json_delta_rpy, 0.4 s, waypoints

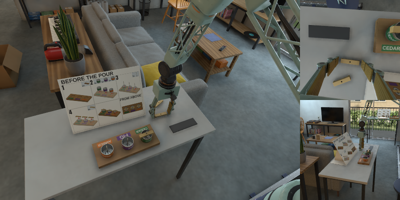R 735 163 27, 0 0 -100, 7 100 0, 98. Base. Camera 172 569 872, 59 -33 -73, -41 -91 8

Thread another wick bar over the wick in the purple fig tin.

{"arm": {"rotation": {"roll": 0.1, "pitch": -0.2, "yaw": 0.0}, "grip": 0.33}, "base": {"forward": 0.0, "left": 0.1, "turn_left": 0.0}}
